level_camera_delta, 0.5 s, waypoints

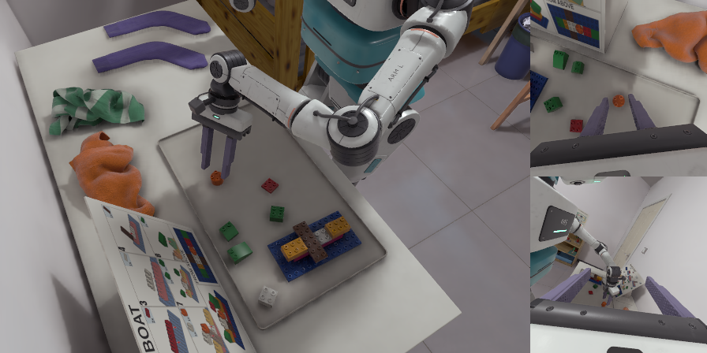R -134 418 910, 28 7 -96, -88 -38 -29, 128. L -119 759 558, -17 94 -30, -87 0 50, 46. Base. Camera 814, 0 82 57, 100 0 0

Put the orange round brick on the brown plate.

R500500500 L499529499500500500500
